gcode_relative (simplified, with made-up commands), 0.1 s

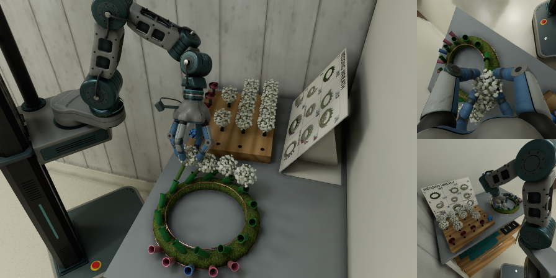R 294 -451 121, -36 -39 -85, 76 40 -51, 45, tips 0 -31 157, 32 0 157, 0 33 157, -34 0 157. Base. Camera -19 -1117 796, 38 66 -65, 86 -51 -2

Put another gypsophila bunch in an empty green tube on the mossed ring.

G91 G1 X-3.1 Y-1.3 Z-3.5 A0.0 B0.0 C0.0 S30.4
M100 (ring) 1.2 0.5 -0.4
